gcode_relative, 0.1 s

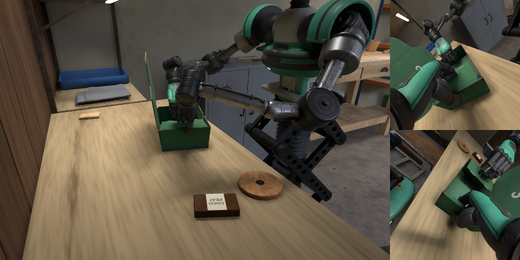R 453 -114 869, -1 -4 -100, 9 99 -4, 4, tips 15 42 123, 20 61 124, 5 60 123, -12 60 121, -28 61 109. L 498 98 923, -4 -24 -97, 18 95 -25, 51, tips 15 -14 124, 21 -79 125, 4 -80 125, -12 -80 122, -28 -82 109. Base. Camera 740 833 1241, -31 -86 -40, -94 34 -1

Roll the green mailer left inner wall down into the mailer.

T1 G91 G1 X0.0 Y0.0 Z0.0 A0.0 B0.0 C0.0 S0.2
T2 G91 G1 X-0.2 Y-0.1 Z-5.2 A2.4 B-0.4 C0.2 S50.6
